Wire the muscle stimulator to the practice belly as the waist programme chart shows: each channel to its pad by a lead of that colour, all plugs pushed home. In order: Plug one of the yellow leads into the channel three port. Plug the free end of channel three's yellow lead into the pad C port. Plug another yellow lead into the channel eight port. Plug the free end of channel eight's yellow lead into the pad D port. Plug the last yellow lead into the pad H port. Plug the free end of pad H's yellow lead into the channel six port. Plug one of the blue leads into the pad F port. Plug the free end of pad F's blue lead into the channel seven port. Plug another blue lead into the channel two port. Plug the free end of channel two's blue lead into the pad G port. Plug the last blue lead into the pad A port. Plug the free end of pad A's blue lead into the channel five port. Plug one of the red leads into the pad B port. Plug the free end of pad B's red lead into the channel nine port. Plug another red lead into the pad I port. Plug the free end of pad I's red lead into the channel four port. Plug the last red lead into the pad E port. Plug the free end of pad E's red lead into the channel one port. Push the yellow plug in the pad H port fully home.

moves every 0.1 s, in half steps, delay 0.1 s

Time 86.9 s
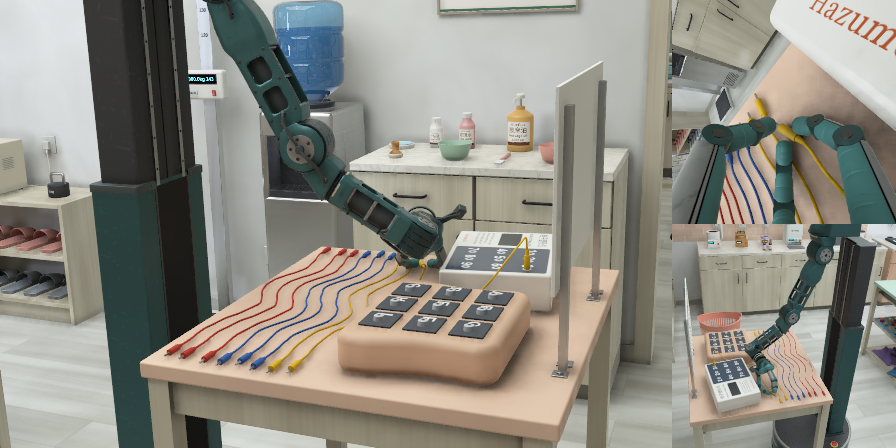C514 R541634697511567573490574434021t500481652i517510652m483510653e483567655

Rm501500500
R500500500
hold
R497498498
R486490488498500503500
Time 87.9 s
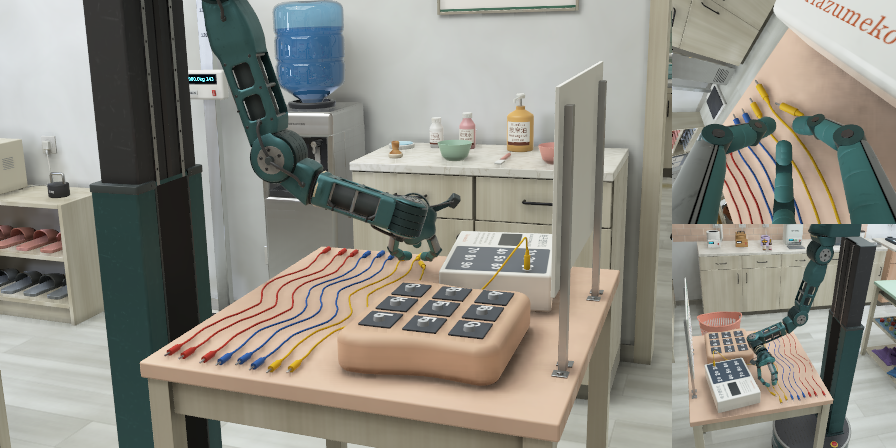C514 R536628689512577563483564425021t500481652i517510652m484509653e467573658

R512486486486506500500
hold
hold
hold
R506514526514488497500
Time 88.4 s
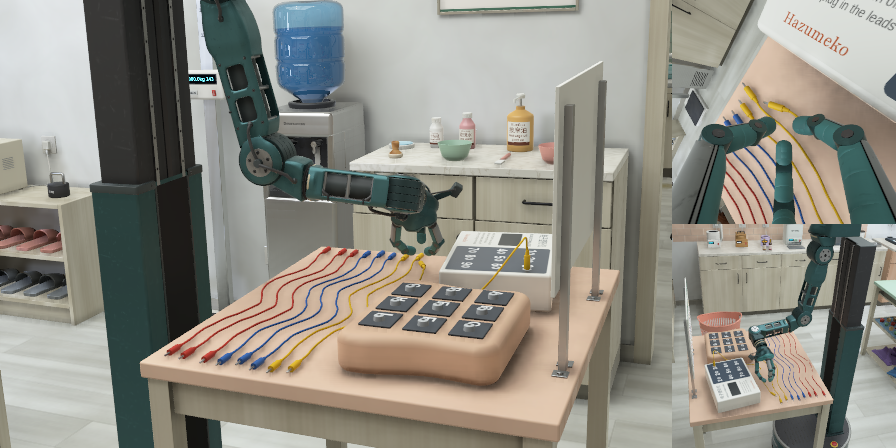C514 R538625686514582556480557421021t500481652i517510652m484509653e465573659

R512528550528478495500
R513534551528480495500
R510536538521484498500
R506532526514490497500
R503524514507494500500
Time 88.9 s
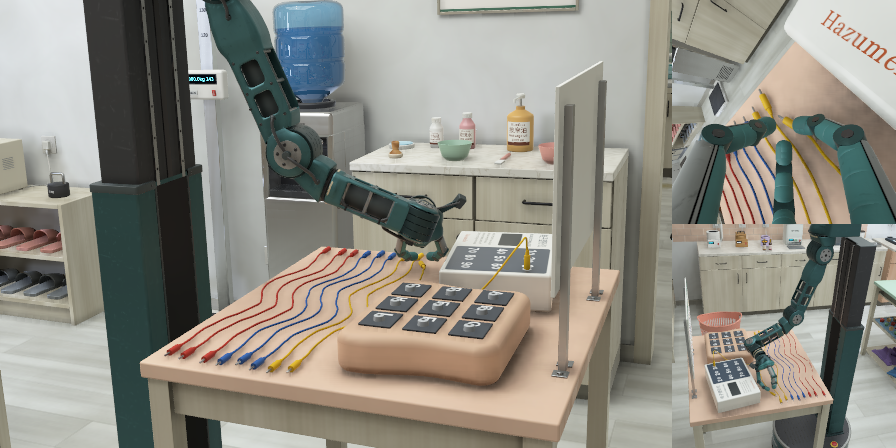C514 R541633697507569572493572431021t500481652i517510652m484509653e484567655

R498520503502498501500
R497516501
R500514500
R500512500
R500512500
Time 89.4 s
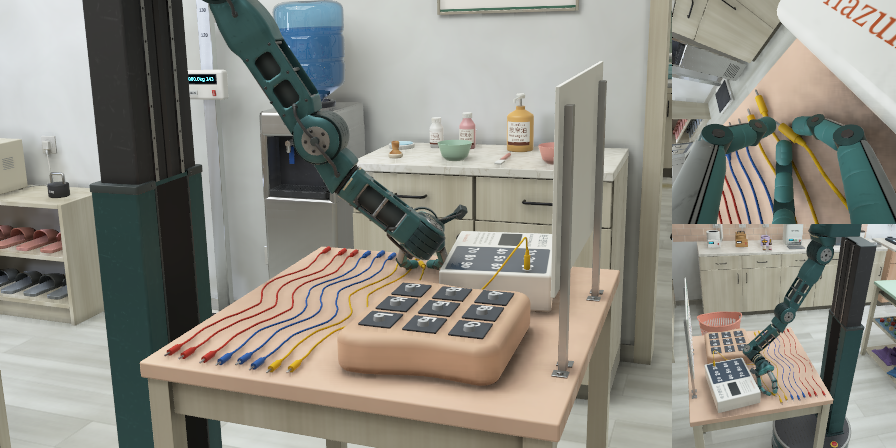C514 R541636698506567574495574433019t500481652i516509652m485509652e493561653

Rm498501501
Rt500501500i501501501m499500501
R497512501t500504499i497498499m503498499
Rt500507497i493496497m507496497
Rt500509496i491495495m510494495e511492498
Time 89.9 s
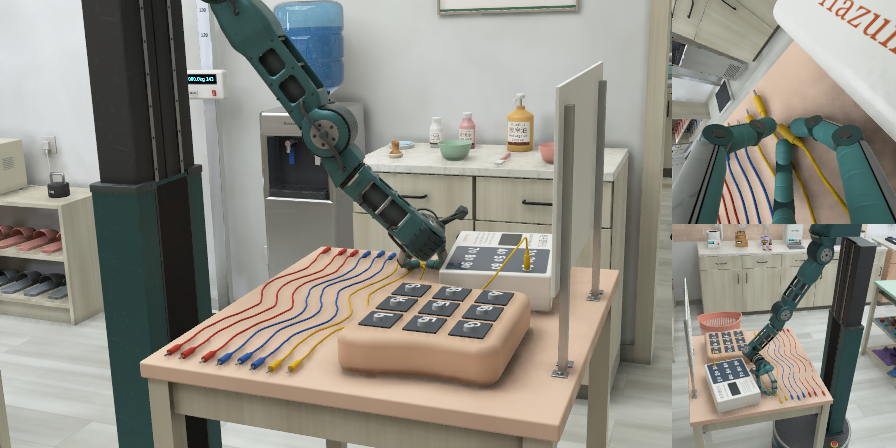C514 R541637697506567574495574433013t500484652i513507650m488507651e496560653

R498510503t500505498i495497498m506497498
Rt500504498i493496496m508496496e496504502
Rt500500501i496497498m505497498e488508504
R496510502t500502499i493496497m508496496e499500502
Ri492496497e508494498
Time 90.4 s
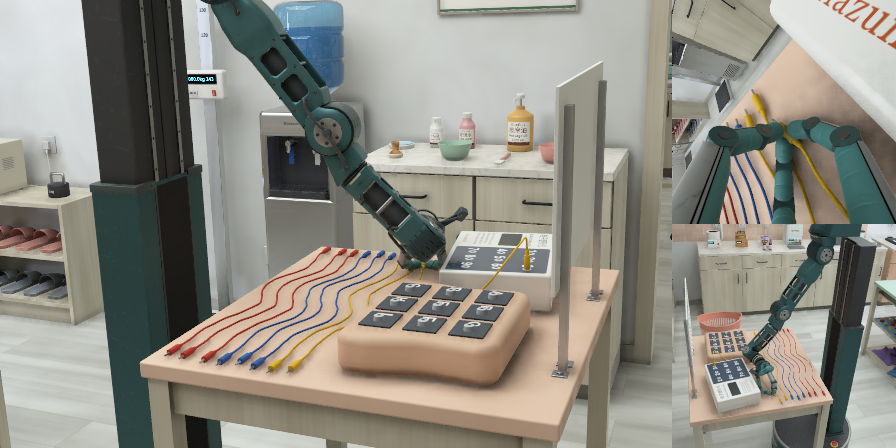C514 R541637697506568573495574433006t500491649i511506649m490506650e497559652

Rt500502499m508495496
R498508503e488508504
R498502503e456528511
R498492503i492495496e435540516
R498482503t500501500m509495496e439534514
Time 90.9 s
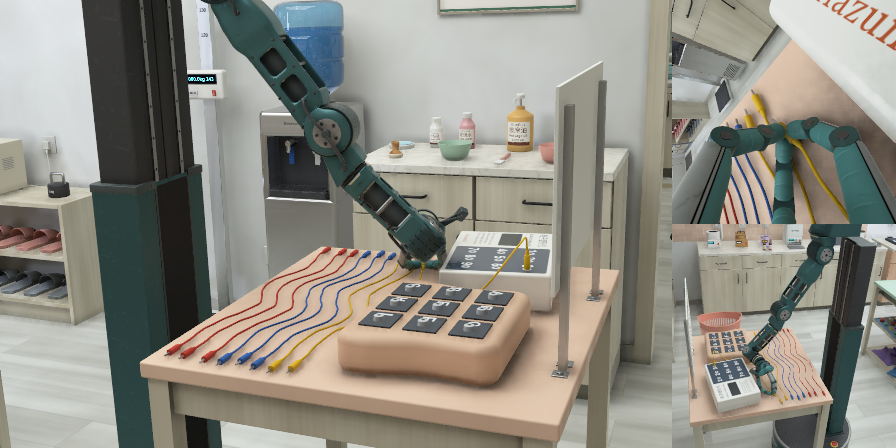C514 R541637697506568573494573432005t500493648i511506650m490506650e491563654

R496472502e450524512
R497466501
R498468499
R498482499
hold
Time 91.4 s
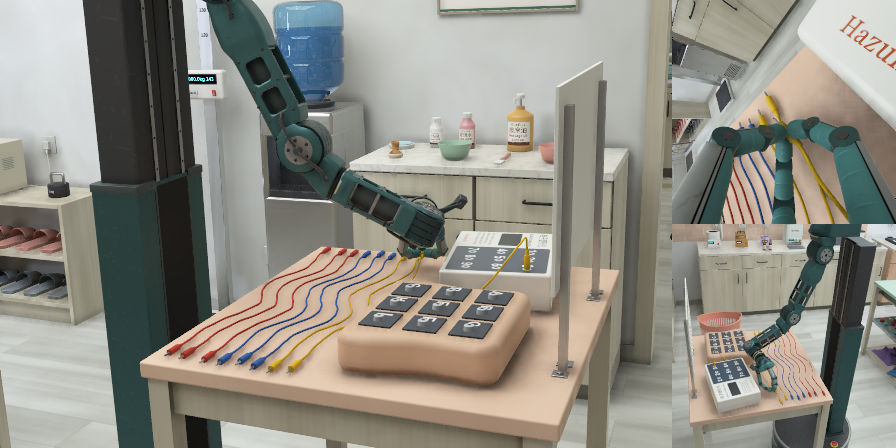C514 R540630698506568573494573432004t500493648i511506650m490506651e482568656

R502500501
hold
hold
R491496492501512498500
R482492477502522497500
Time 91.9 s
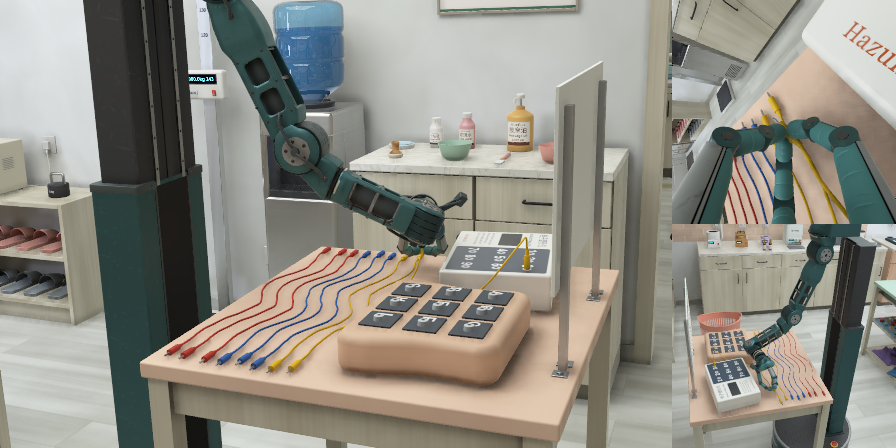C514 R540630698507568573494573432004t500493648i511506650m490506651e479569656

R469486447499522494500t500503499i488493494m512493493
R463478416493516493500t500503498i487493493m513493492
R468468395490512493500
R478462385492510494500
R490460381492510497500
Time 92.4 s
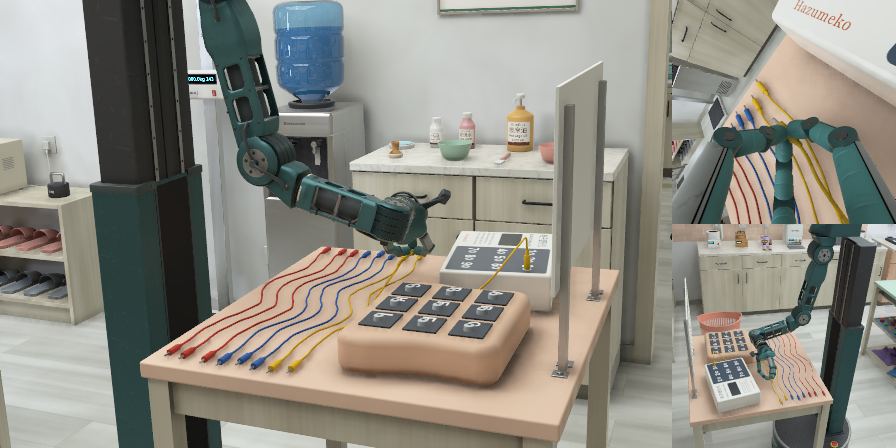C514 R533624678522570568487571431002t500495647i511506650m490506651e463573655

R497460378490514498500
R500462378486518500500
R500464378484520501500
R500468378479522505500
R498472377473524508500
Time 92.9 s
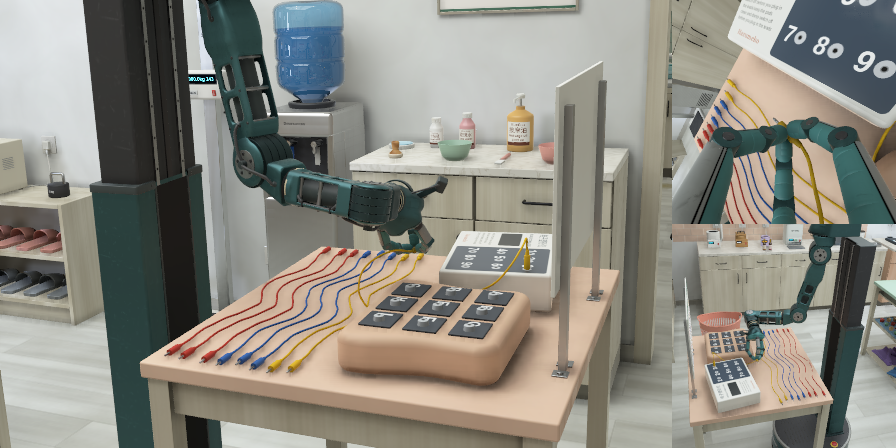C514 R532614646533576556477564427002t500495647i511506650m490506651e464572647

R498474377463524511500
R497474378456522514500
R498476380451518517500
R503476380445512520500
R513478380439504521500
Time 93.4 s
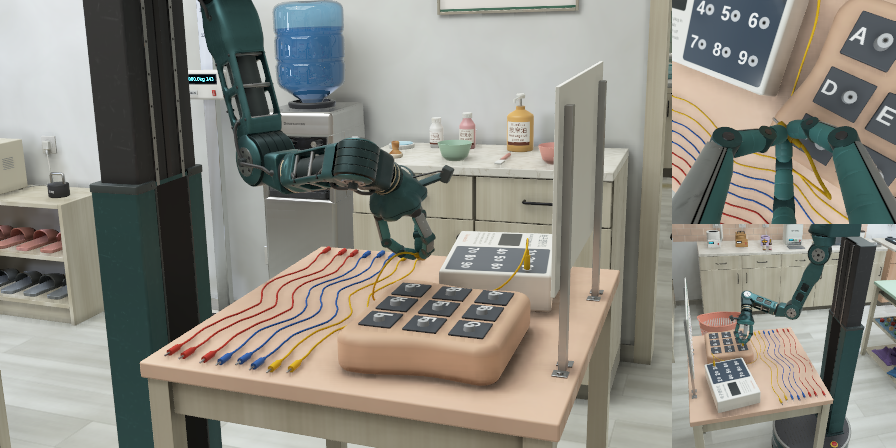C514 R532608613530594518456530415002t500495647i511506650m490506651e468569639

R523480382436498522500
R537486384437490524500
R544492387437484527500
R546496391441478529500t500502500i487493493m512493493
R545496393442476528500i487492492
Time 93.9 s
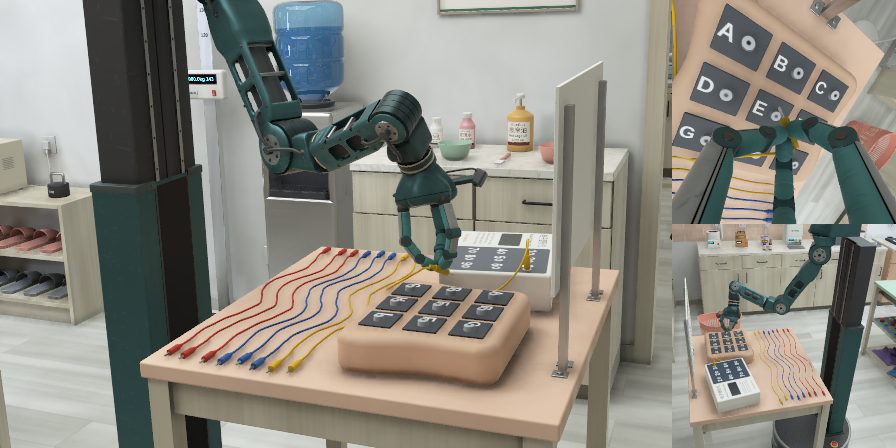C514 R539604581511593465462471412000t500495647i508505649m492504650e483560630

R529504416452476527500t500503499i490494494
R519504440458478525500t500493505i503502503m497502503
R509508470471486517500t500496505i501501503m500500503
R505516493482492509500t500497504
R501530503t500503501i498499501m503498501
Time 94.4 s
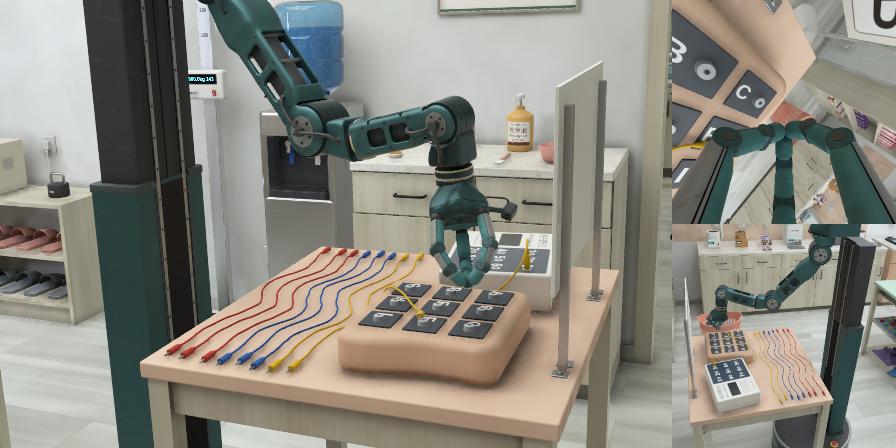C514 R545605563502576435486436425004t500490652i509505652m491505652e491556629

R501538503496500502500t500505500i496498500m505497500
R499528502t500505500i496498500
Rt500502499i498499499m503498498
Rt500505497i494496497m507496496
Rt500506497m508496496
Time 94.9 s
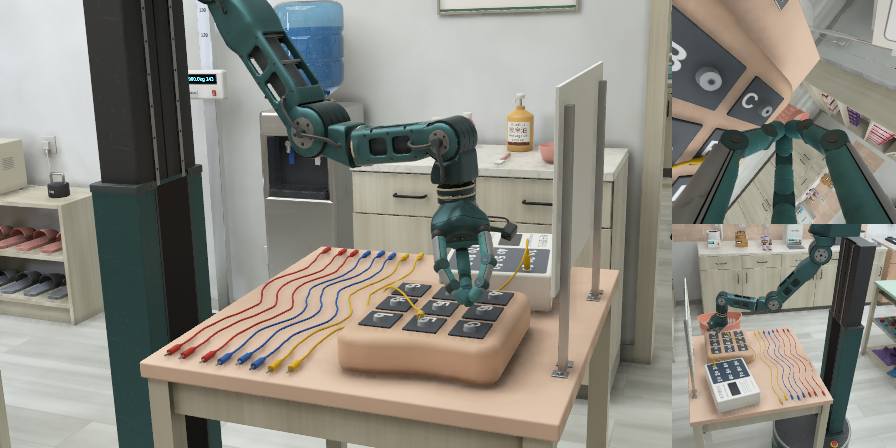C514 R545610563501574433487433427000t500492653i508504653m493504654e491556630

hold
hold
R496498499499490509500t500504498i496497497m506497496
R492494502495478518500t500498499i501501499m499500498
R491490503492466529500t500491499i507504499m493504498
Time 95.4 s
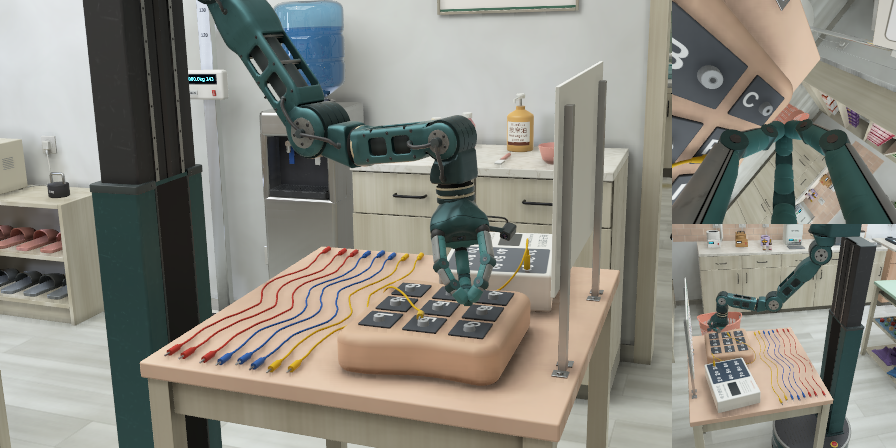C514 R544610563502573432497432427000t500492653i508504653m493504653e491556631

R487492505489458536500t500489499i509505500m491505499
R485494507488450542500t500491500m492505500
R483498507487446547500
R484500509489446548500
R485502511487446550500
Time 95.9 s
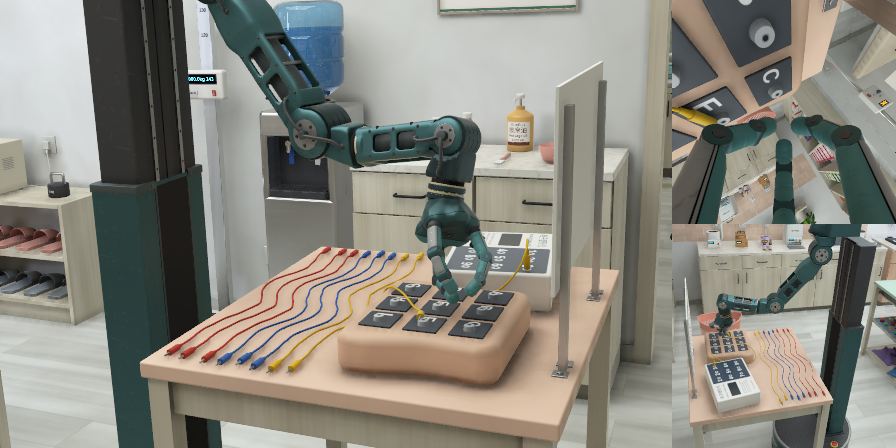C514 R540608564507567426548433443020t500481652i516509653m485509652e491558635

R484504516489446551500
R484502520491446552500
R486502524492448553500
R488504528493448551500
R490504532495448553500
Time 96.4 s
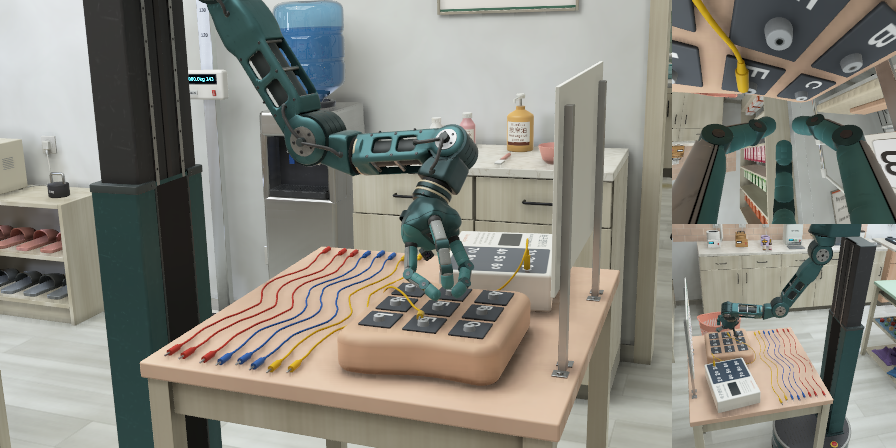C514 R537609569513566426592464484021t500481652i516509653m484509652e488563642

R489502534498450555500
R490498535499452558500
R492498536501454559500
R493498534499456560500
R493498531499458560500
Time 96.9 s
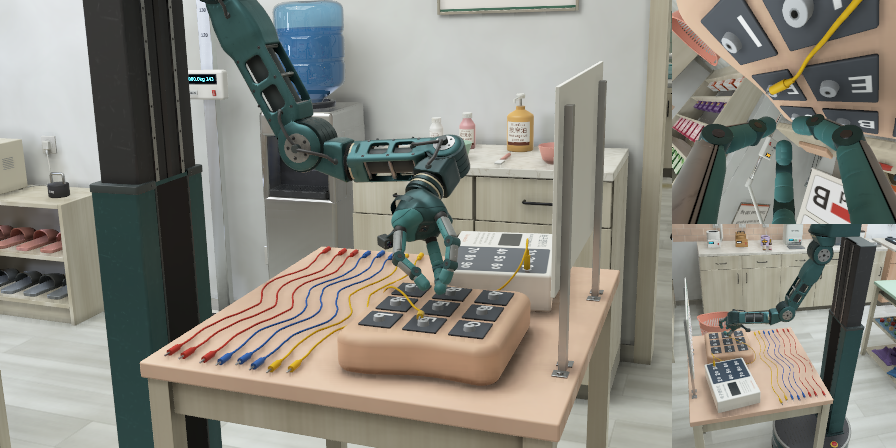C514 R534609578509571431595514528021t500481652i516509653m484509652e484566649

R494500530500460563500
R494502530500460563500
R495504528497460564500
R495506525495462563500
R495508521494464557500
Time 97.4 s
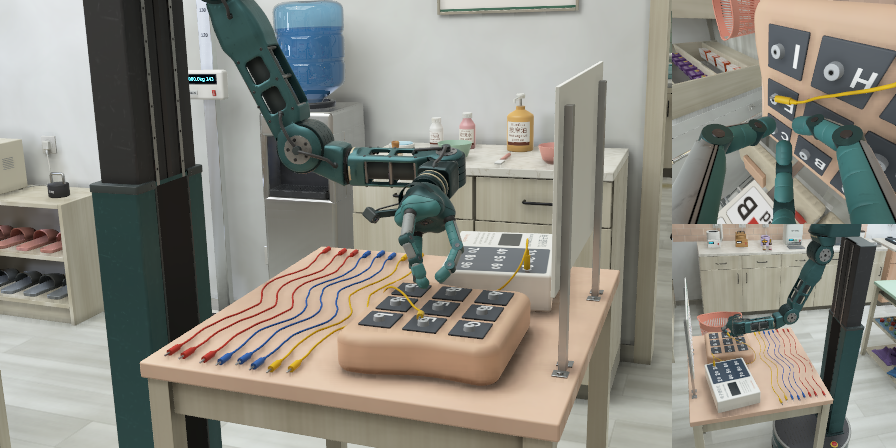C514 R532609586493571430556561557021t500481652i516509653m484509652e483567654

R497510515496466551500
R497510508496470541500
R499508502497476529500
R500506500499488516500
R500502500
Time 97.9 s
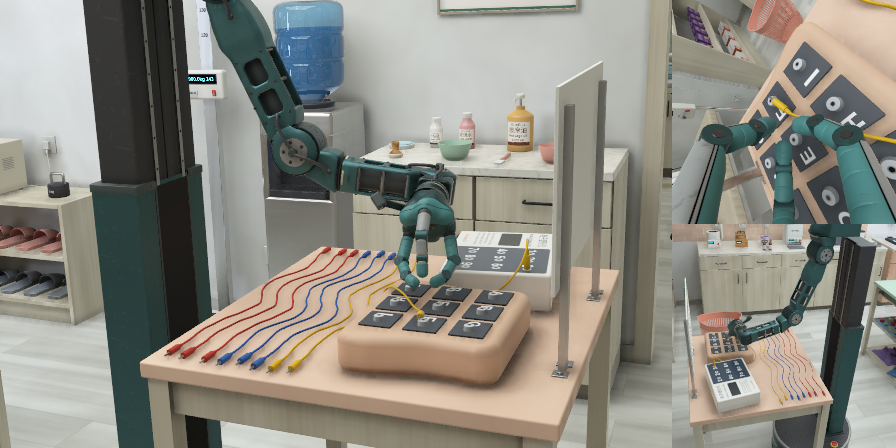C514 R531611589486564425513576563021t500481652i516509653m484509652e480569657

hold
hold
R494504469500498500500
R487510438
R484522428500498500500
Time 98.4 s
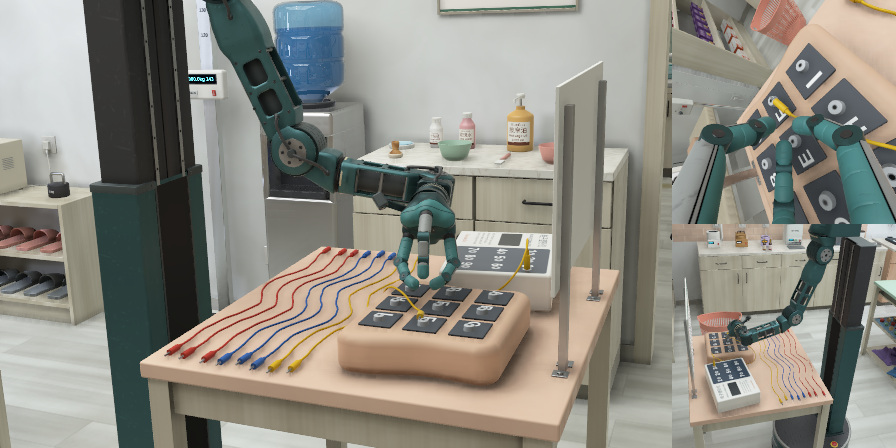C514 R530612585486564425511577563021t500481652i516509653m484509652e480568655

R488530440
R494528467
R500520490
R500516500
R499512502
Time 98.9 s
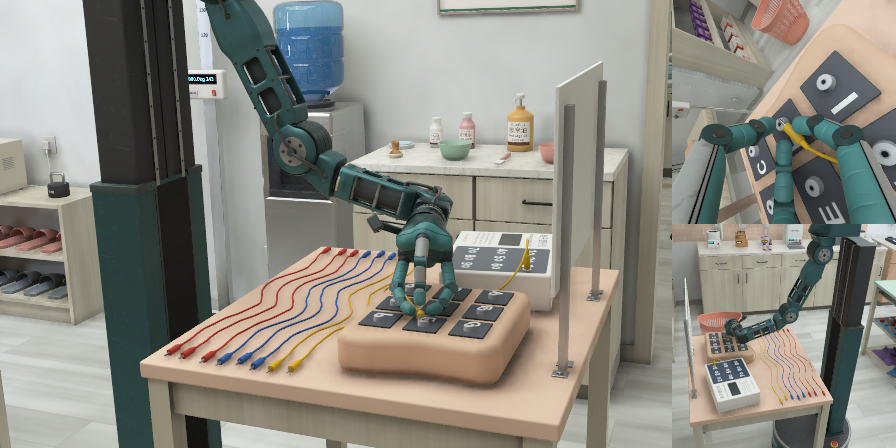C514 R528618574486564425511577563021t500481652i516509653m484509652e483567651

R500510500
R500512500
hold
R500514500
Rt500504498i496498498m504498498
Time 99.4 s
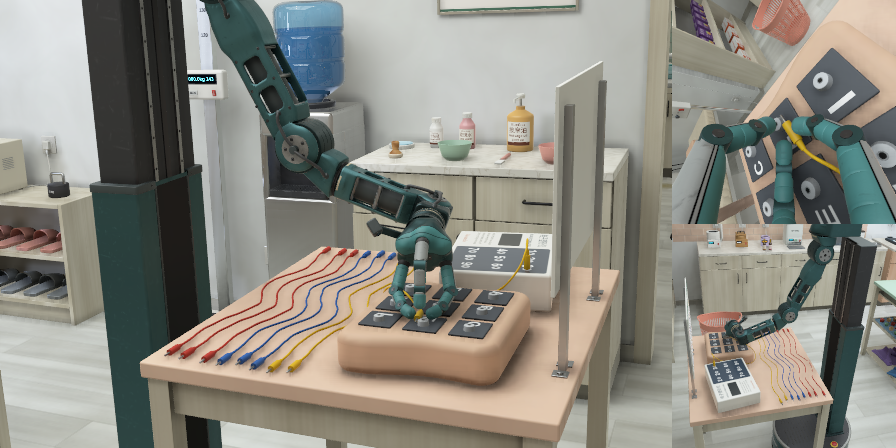C514 R528619574486564424511577563020t500481652i516509652m484509652e484566650

Rt500507497i492495496m508495496
R500516500t500509496i489494495m511494495
Rt500504499i495497498m505497498
Rt500503499i493496497m506496497
R501512498t500499501i496498499m503498499
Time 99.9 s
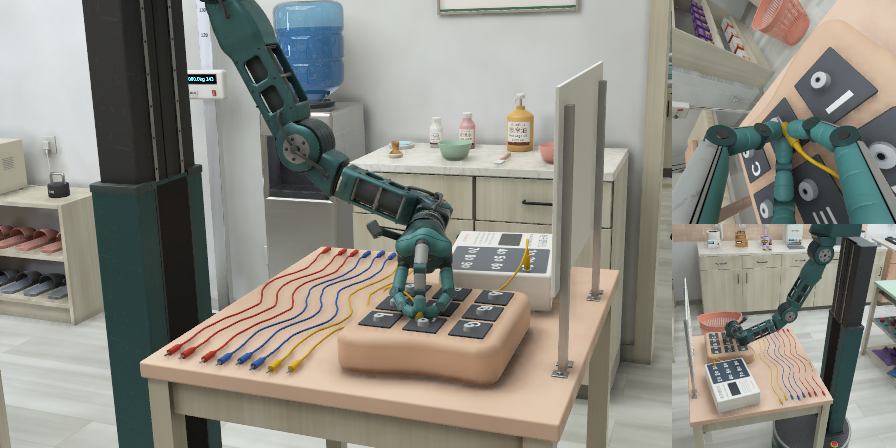C514 R528620574486564424511577563007t500489649i511506650m489506650e484566650

R501514498t500501499i494496497m506497497
Rt500502499i493496497m507496497
hold
Rm507496496
R501506498
R501498498
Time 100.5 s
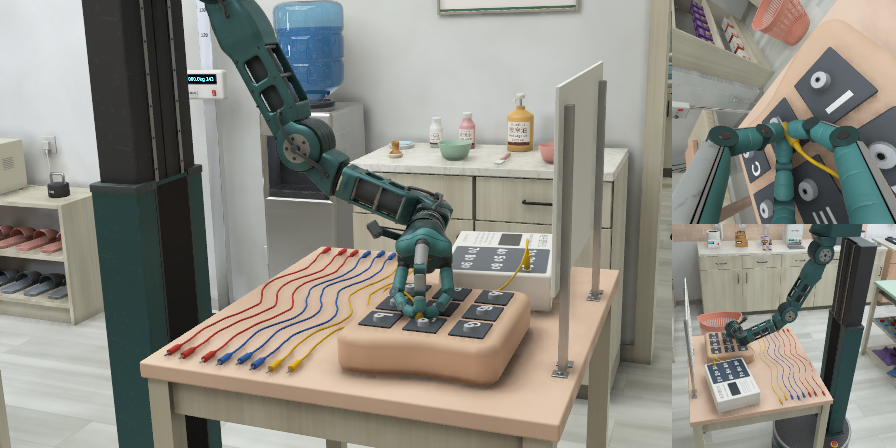C514 R528620574486564424511577563006t500491648i511506650m489506650e484566650

R501488498i493496496
R500476500
R499466502
R499466502
R500478500
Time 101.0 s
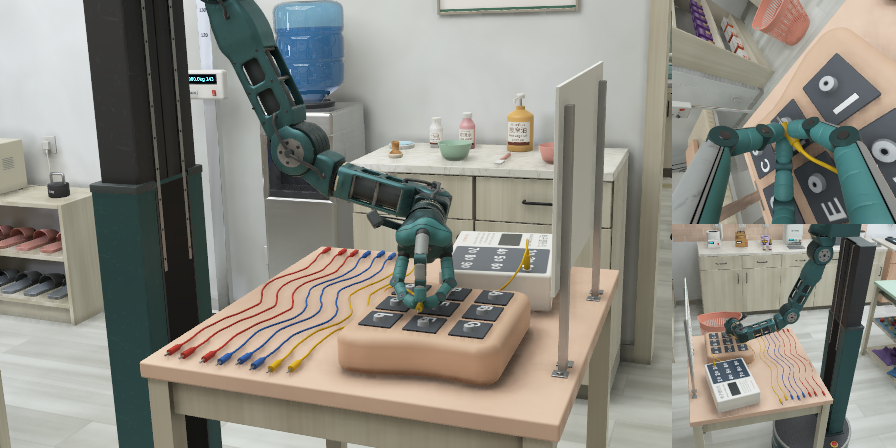C514 R528614574486564425511576563006t500491648i511506650m490506650e480568652

hold
hold
hold
hold
hold
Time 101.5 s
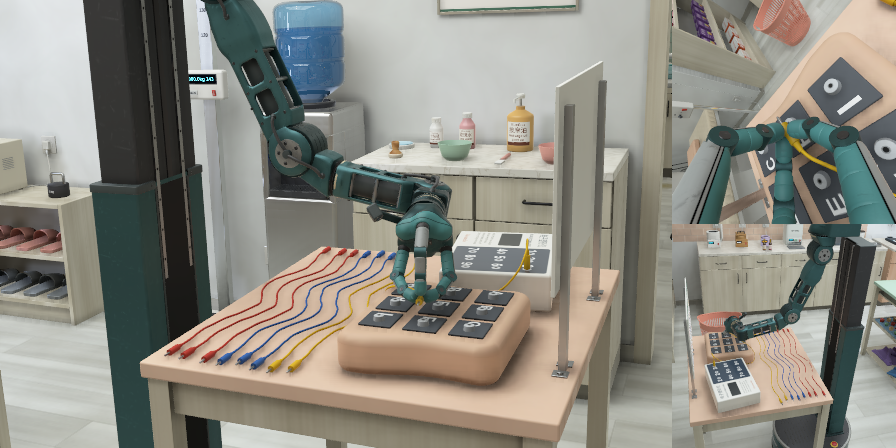C514 R528613574486564425511577563006t500491648i511506650m490506650e480568652

R503476517501500498500t500498501i495497498m505497498
R506454533502502497500t500502499i490494495m509495495
R505442545505504496500i489494494m510494494
R503436551505504496500t500503498
R499436558505504496500t500502499i489494493
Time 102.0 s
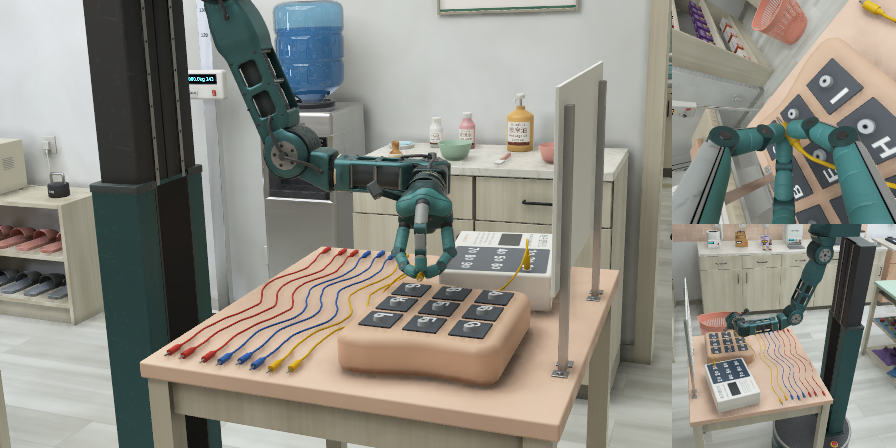C514 R529601583487567427514574565004t500493647i511506650m490506650e477570655

R495440560506504495500
R494442561506504495500
R494444561506506495500
R499442560506506495500
R506438555506506495500
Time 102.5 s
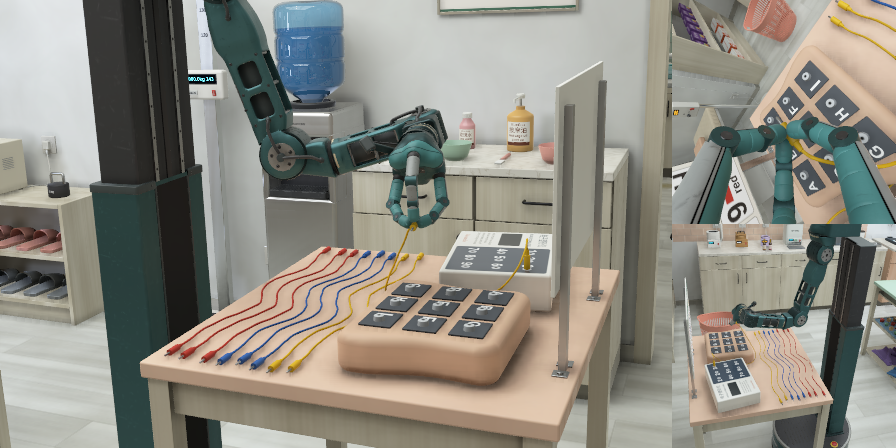C514 R528586600488571431521570569003t500494647i510506650m490506650e475571660

R516434547506506495500
R527430538506506495500t500502500i488493494m512493494
R539430525506506495500
R551432511506506495500
R558442497507506493500t500504498i490494494m510494494
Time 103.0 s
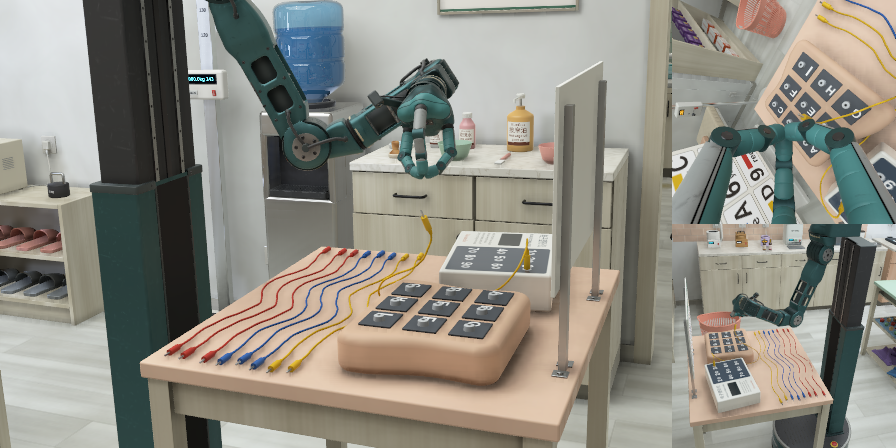C514 R536568608489576436528564571000t500493648i507504649m493504649e489565661

R565450484508508491500t500494504i504502503m496502503
R571468471511510491500t500496504i501501503m499501503
R572486463514510487500t500497504
R565500460514510487500t500501502i498499502m502499502
R555508463511508488500t500504501i497498501m503498501
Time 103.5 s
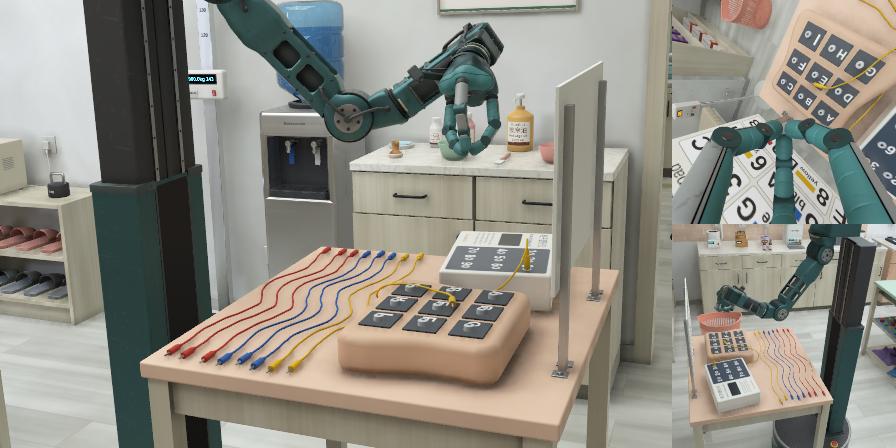C514 R556562600490584446541553574002t500490652i508505653m492505653e508551655

R530508477506504492500t500505500i496498500m504498500
R510502492t500502500i497499499m502499499
R500500500501500498500t500505497i493496496m507496496
hold
Rt500505498
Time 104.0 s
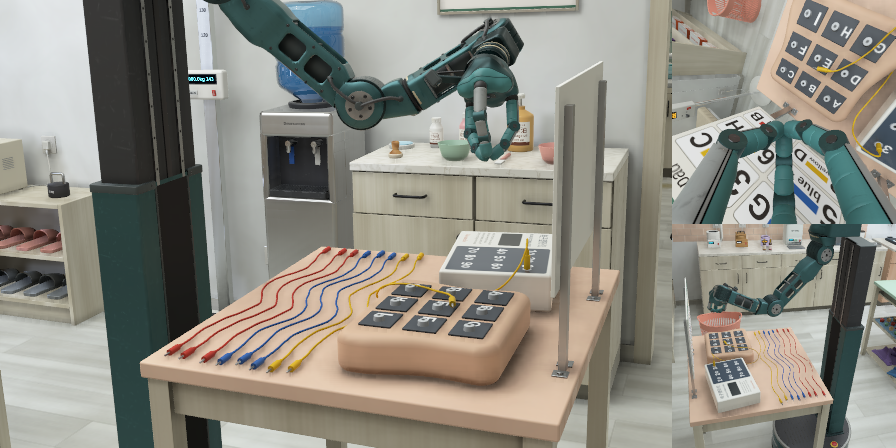C514 R558563599492585448543550575000t500492653i507504653m493504653e511548653

R500504500
R496520499495498504500t500501499i498499498m502499498
R488542499492494509500t500494499i504503499m496503499
R480564501488492511500t500490499i509505499m491505499
R474582502485490514500t500490500i509505500m491505500
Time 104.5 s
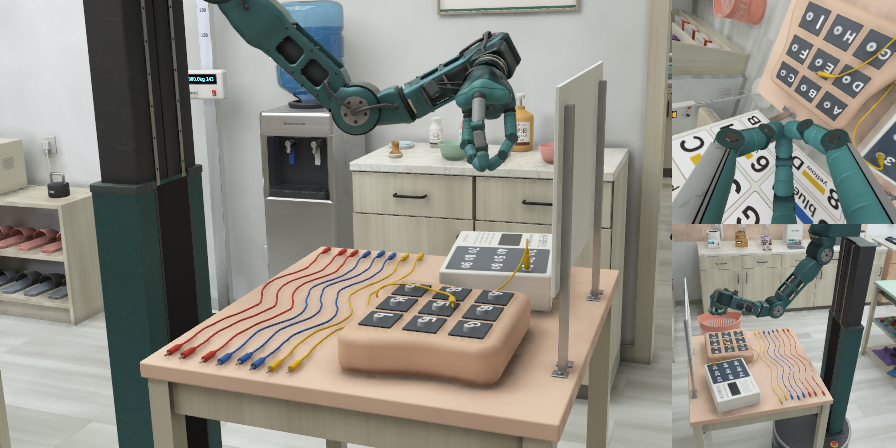C514 R556570598490582443538556574006t500488652i510506652m490506652e506552654

R467598502483486515500
R461606500481484516500
R456606501483482515500
R454604507484480513500
R460596519489480509500
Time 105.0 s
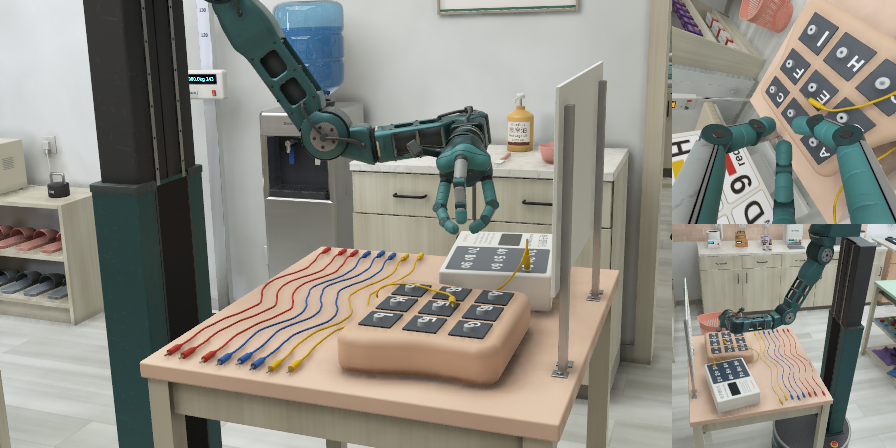C514 R546597599489570429519571568021t500481653i516509653m484509652e490564659

R473584528491480506500
R493560531493482507500
R507538529494484508500
R510518517497492505500
hold
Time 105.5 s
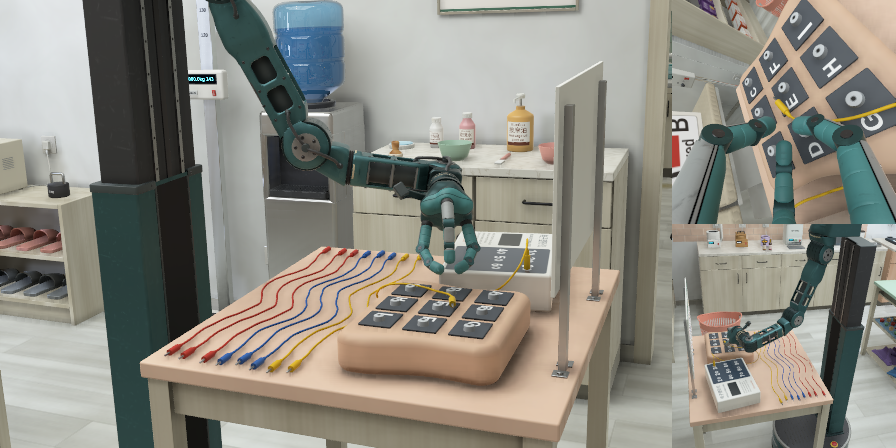C514 R544611605495564424504577564021t500481653i516509653m484509652e484567662

R500500500500500500500
hold
R499500494
R497504469500502500500
R495510441500506500500
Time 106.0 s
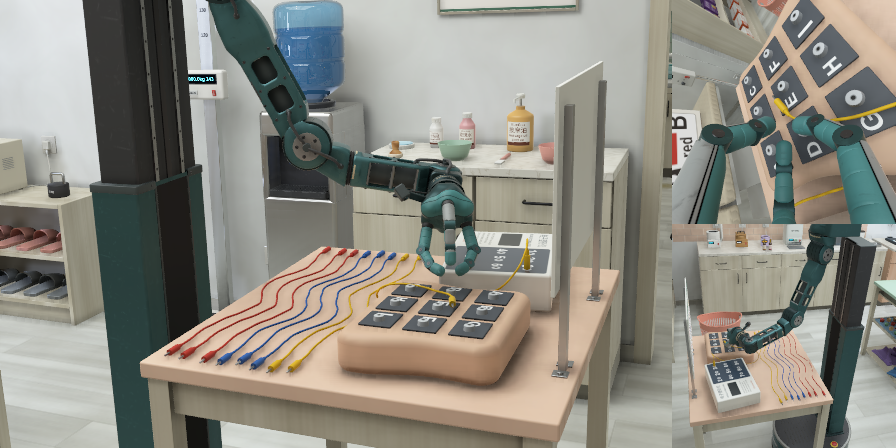C514 R543612603495564424505577564021t500481653i516509653m484509652e485567662

R495522431500506500500
R496530439500506500500
R498528464
R498520489
R499516502
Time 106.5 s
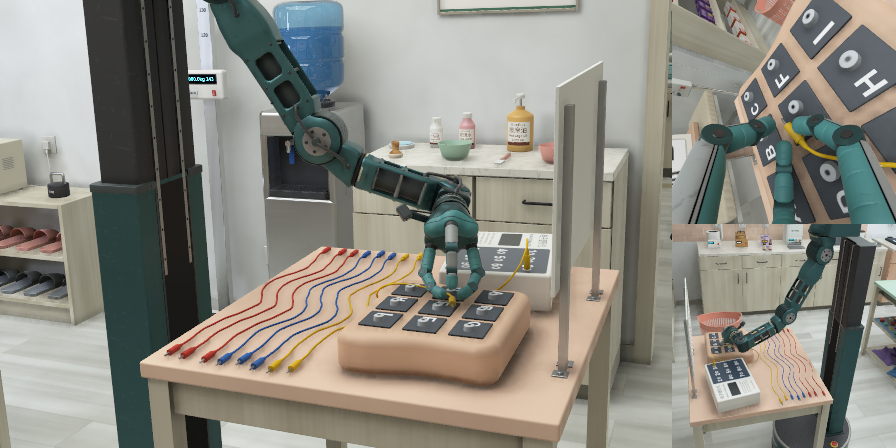C514 R542618590491564424507577564021t500481653i516509653m484509652e491563656

R499512502
R502510501
R502512501
hold
R503512499
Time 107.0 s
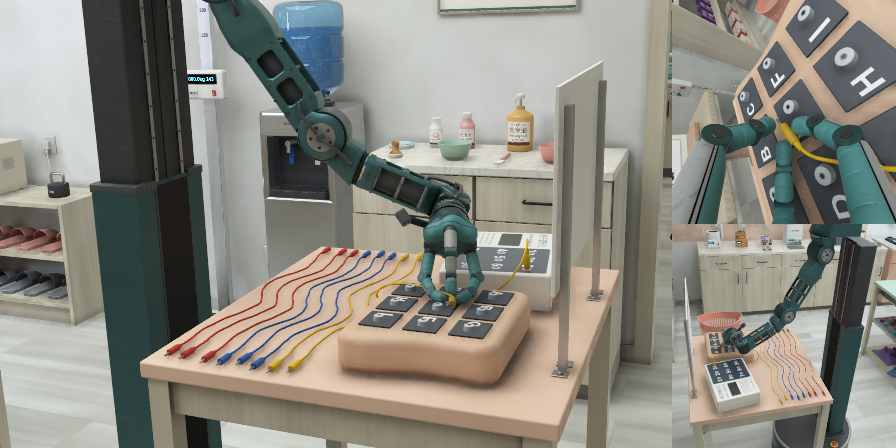C514 R542619591491564423507577563020t500481653i516509652m484509652e493562656

Rt500504498i496498498m504498498
R501514498t500507497i492495496m508495496
R501514498t500509496i489494495m511494495
R500512500t500504498i495497498m505497498
Rt500503499i494497497m506496497
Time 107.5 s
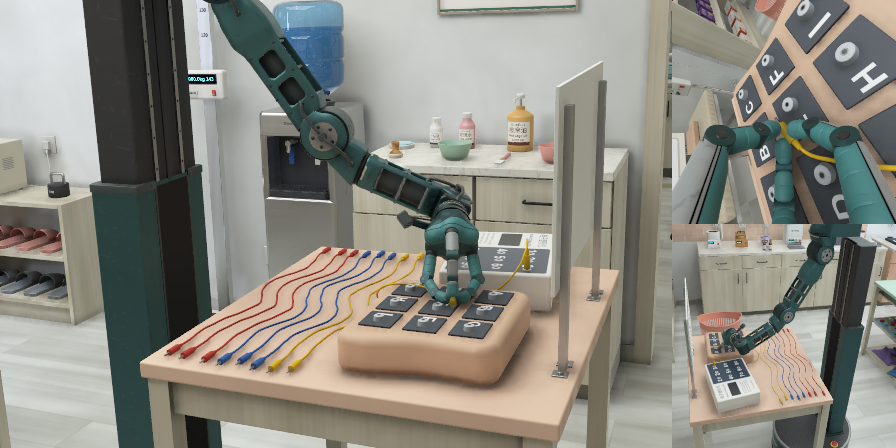C514 R543620591492564423507577563007t500489649i511506649m489506650e494562656

R496512499t500499501i497498499m503498499
Rt500501500i494497498m506496497
Rt500502499i494496497m507496497
hold
hold
R496506499
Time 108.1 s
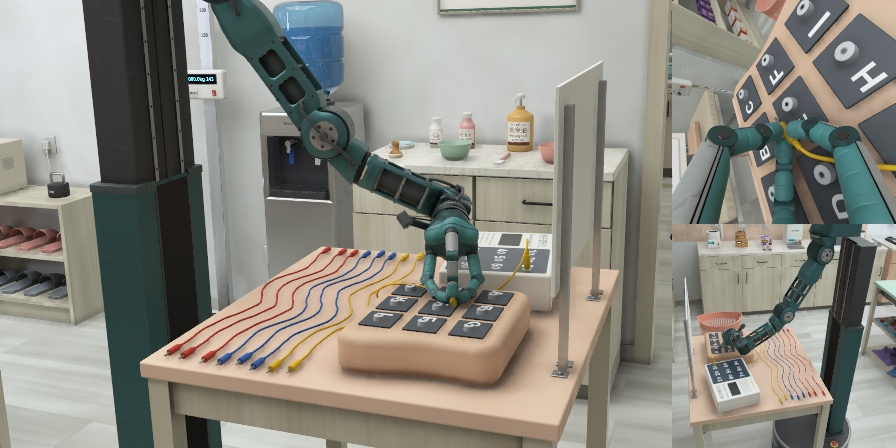C514 R543620591492564423508577563006t500491648i510506649m489506650e494561656

R496496499
R498486499m507496496
R498476499
R497468501
R497466501
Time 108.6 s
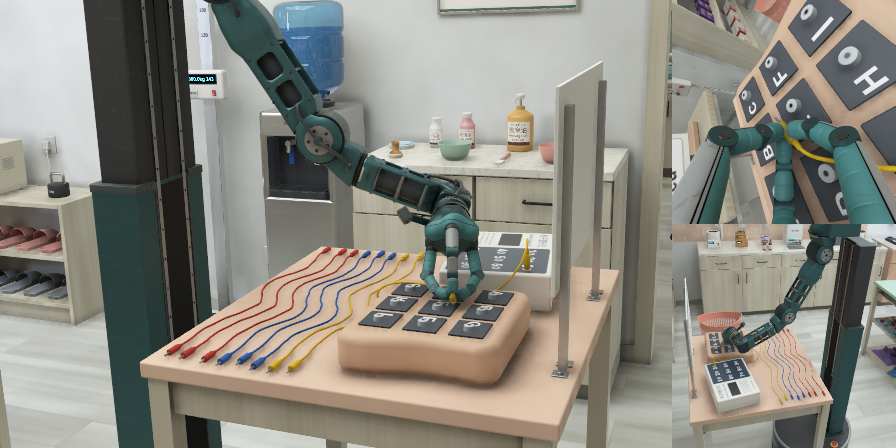C514 R542617590491564424507576564006t500491648i510506650m489506650e489564656

R500478500
R500492500
hold
hold
hold
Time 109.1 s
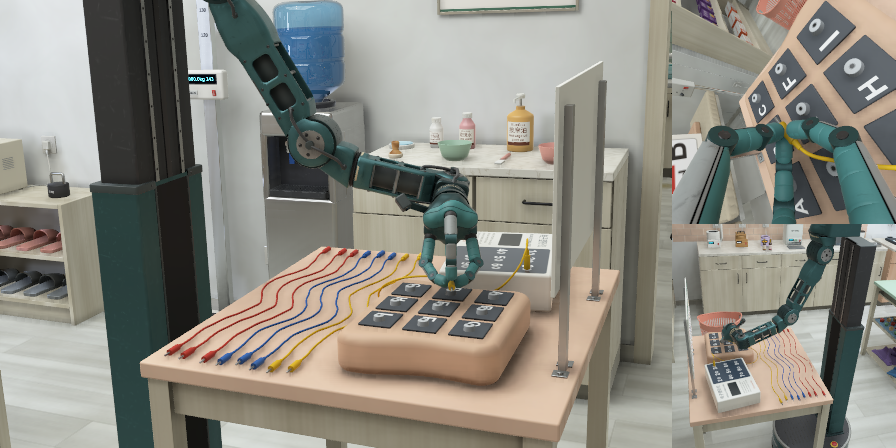C514 R542613591491564424507577564006t500491648i510506650m489506650e488565657

hold
hold
hold
hold
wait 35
R494476515502496501500t500498501i496497498m505497498
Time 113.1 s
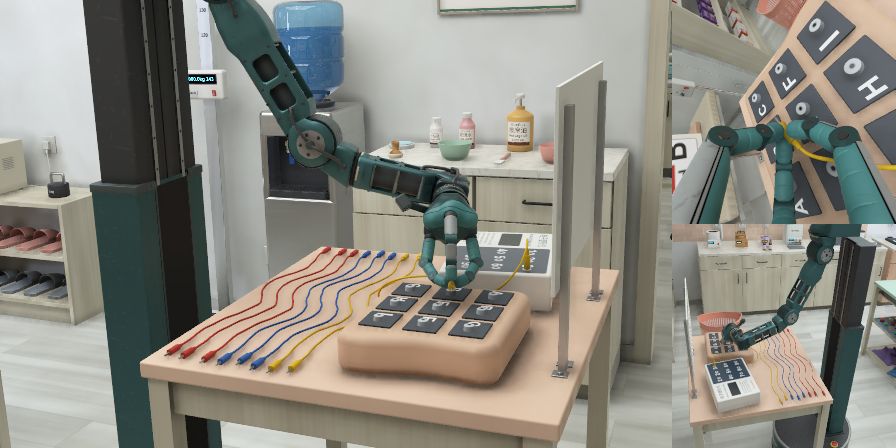C514 R542613591491564424507577564006t500491648i510506650m489506650e488565657

R487452530503492499500t500502499i491495495m509495495
R480442540504488498500t500503499i490494494m511494494
R478444546504488501500
R475450553504486501500t500502499
R475460558503486499500
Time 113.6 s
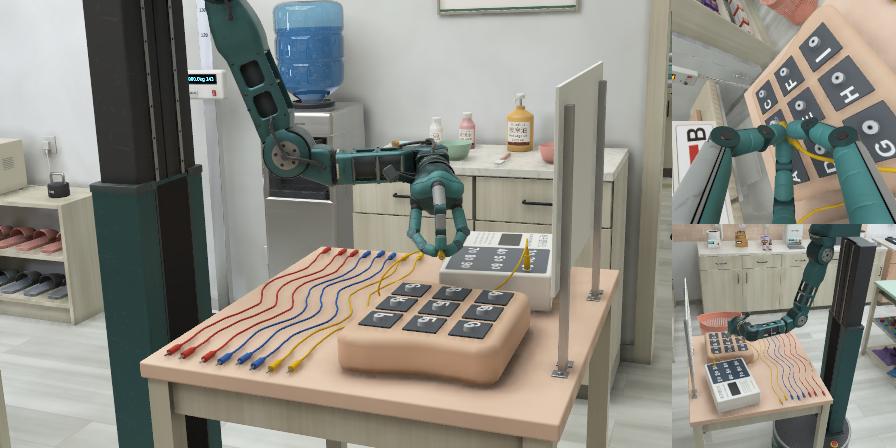C514 R538599601500567426501574567004t500494647i510506650m489506650e473571662

R474472562502484501500
R473480567502484501500
R474488569504484501500
R475492571504484501500
R478496570504484501500
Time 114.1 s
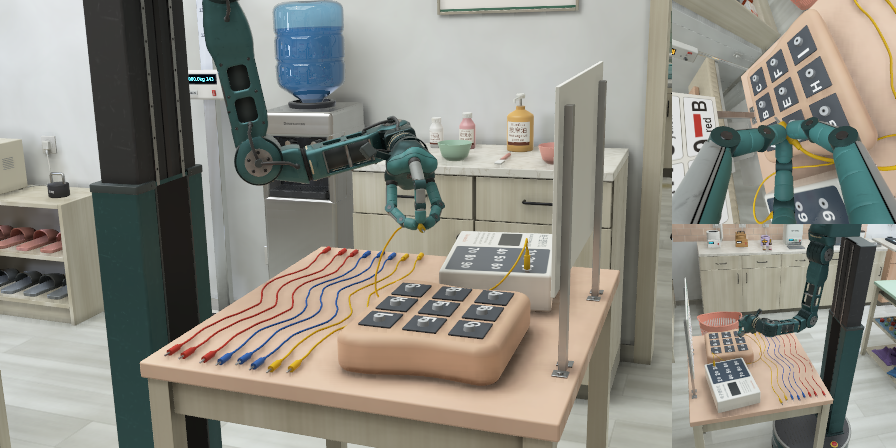C514 R531594619510569429490572569004t500494647i510506650m489506650e458574665

R481496572504486501500
R488494574504488501500
R492492575503488502500
R498490574506490502500
R500488573506490502500
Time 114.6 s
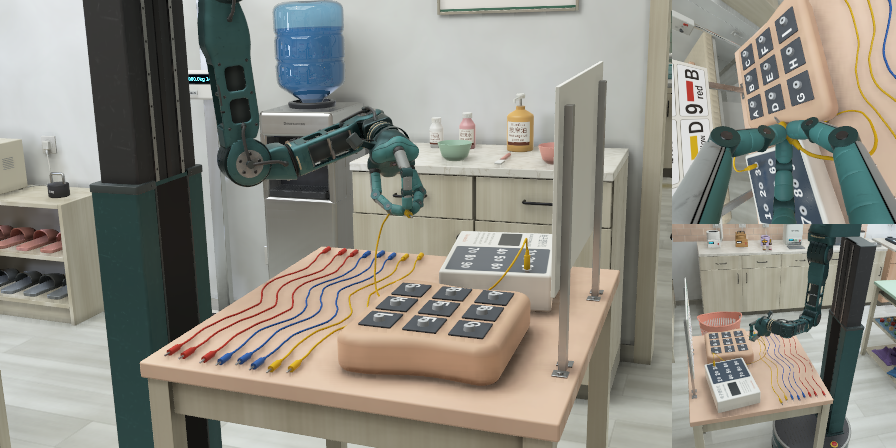C514 R528592639518572433481570569004t500494647i510506650m489506650e454574665

R504486571506490502500
R504488564506492502500
R503492538
R503496514
hold
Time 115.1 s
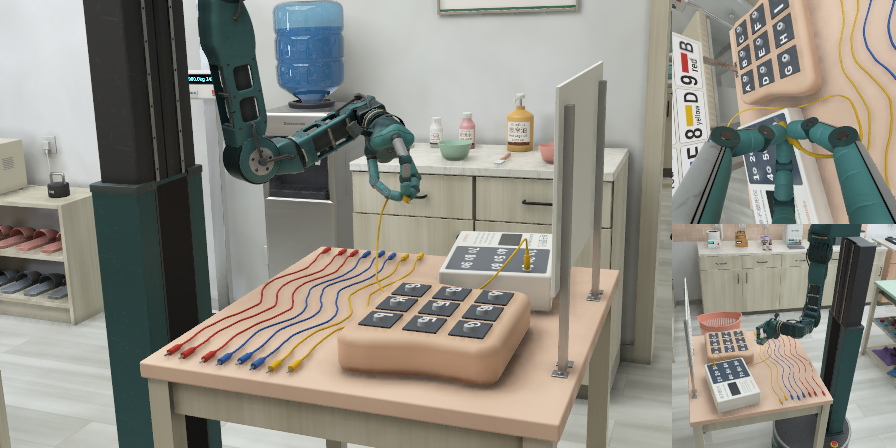C514 R528590652521574436477567570004t500494647i510506650m489506650e457574668

hold
hold
hold
hold
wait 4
R503468495497502501500
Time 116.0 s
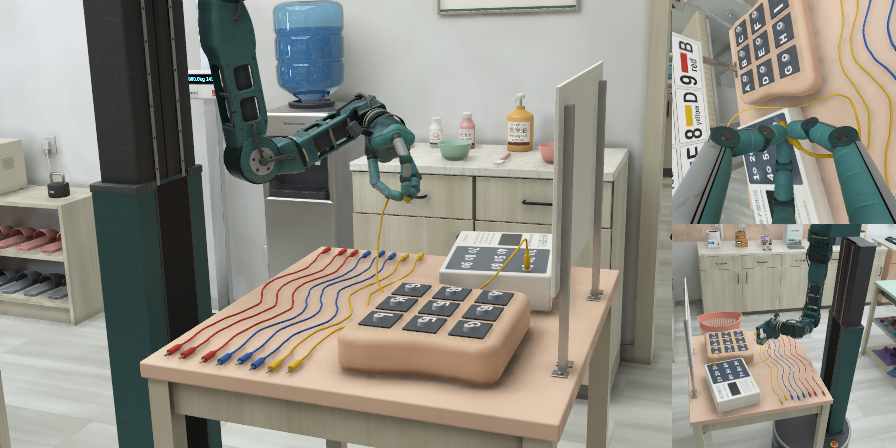C514 R529590652521574436477567571004t500494647i510506650m489506650e457574668

R506436487497504501500
R511414481497506498500
R513408478496508499500
R514406473496508499500
R514408469496510499500
